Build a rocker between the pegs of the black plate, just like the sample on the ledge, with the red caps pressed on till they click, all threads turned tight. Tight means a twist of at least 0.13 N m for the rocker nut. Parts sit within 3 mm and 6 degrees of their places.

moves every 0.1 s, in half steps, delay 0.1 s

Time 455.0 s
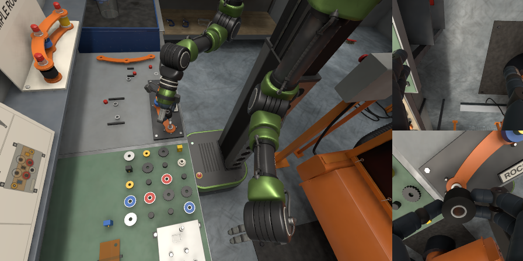C558 R491654357499600501530500595031t500476629i512524630m488523631e545606445 L563655256499600491599502512126t500575645i512426647m488426647e568606341

hold
hold
R501502502
R501506504
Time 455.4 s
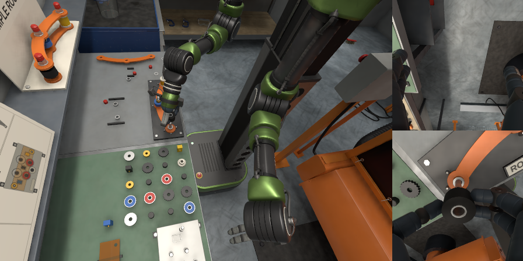C558 R492656356500600500530500595031t500476629i512524630m488523631e545606445 L563655256499600491599502512126t500575645i512426647m488426647e568606341

R501508504
R501510502
R501510502
R501512502
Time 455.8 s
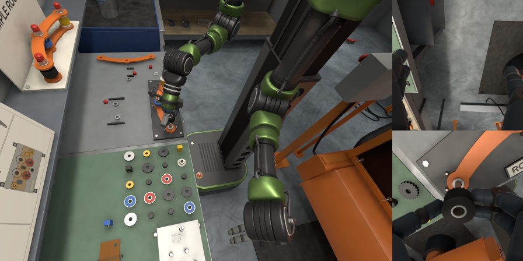C558 R492657356500600500530500595031t500476629i512524630m488523631e545606445 L563655256499600491599502512126t500575645i512426647m488426647e568606341

R501514502
R501518502
R501532502
R501548502
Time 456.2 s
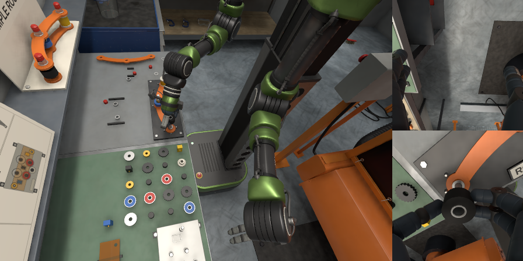C558 R492661356500600500530500595031t500476629i512523630m488523630e545606445 L563655256499600491599502512126t500575645i512426647m488426647e568606341

R501558502
R501556502t500504499i500497499m500496499
R501538502t500501500i500499500m500499500
R501518502t500499500i500501500m500501500
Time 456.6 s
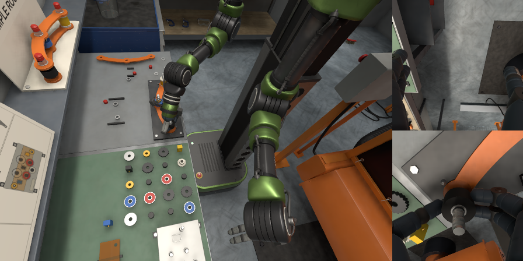C558 R492669356500600500530500595031t500476629i512523630m488523631e545606445 L563655256499600491599502512126t500575645i512426647m488426647e568606341

Rt500498500i500502500m500502500
Rt500497500i500503500m500504500
Rt500496500i500504500m500505500
Rt500496500i500504500
